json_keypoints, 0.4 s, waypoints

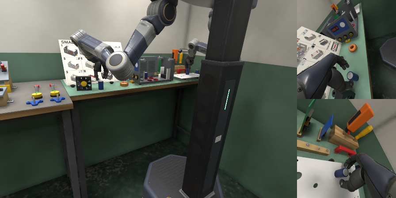R 437 -391 892, -8 -14 -99, 87 -50 0, 42, tips 15 18 124, 24 75 125, 7 75 125, -10 40 66, -21 39 59. L 371 399 892, 0 0 -100, -50 87 0, 42, tips 15 -19 125, 23 -75 125, 7 -76 125, -10 -40 66, -22 -39 60. Base. Camera -550 689 1104, 78 -53 -34, -55 -83 5
{"right": {"points": [446.6, -374.5, 1010.3, 410.0, -375.7, 891.8, 463.9, -406.6, 891.8], "thumb": [15.1, 18.0, 124.2], "index": [23.8, 75.0, 125.0], "middle": [6.6, 75.1, 124.9], "ring": [-10.0, 40.1, 66.1], "little": [-21.1, 39.1, 59.5]}, "left": {"points": [371.6, 399.0, 1012.2, 355.9, 426.0, 892.3, 386.8, 372.3, 892.2], "thumb": [15.2, -18.6, 124.5], "index": [23.5, -75.4, 125.1], "middle": [6.5, -75.7, 125.2], "ring": [-9.9, -40.1, 66.0], "little": [-21.6, -38.9, 59.7]}, "base": [0.0, 0.0, 0.000]}

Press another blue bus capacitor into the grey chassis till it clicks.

{"right": {"points": [438.2, -389.6, 1019.2, 410.6, -375.3, 899.2, 464.3, -406.7, 899.2], "thumb": [15.2, 17.9, 124.2], "index": [23.8, 74.8, 125.0], "ring": [-10.0, 40.1, 66.0], "little": [-20.8, 38.9, 59.6]}, "left": {"points": [371.7, 398.9, 1012.2, 356.0, 425.9, 892.3, 386.9, 372.2, 892.2], "thumb": [15.2, -18.7, 124.5], "index": [23.2, -75.6, 125.0], "middle": [6.5, -75.8, 125.2], "ring": [-10.0, -40.1, 65.7], "little": [-21.4, -38.8, 59.8]}, "base": [-0.3, -0.1, 0.000]}
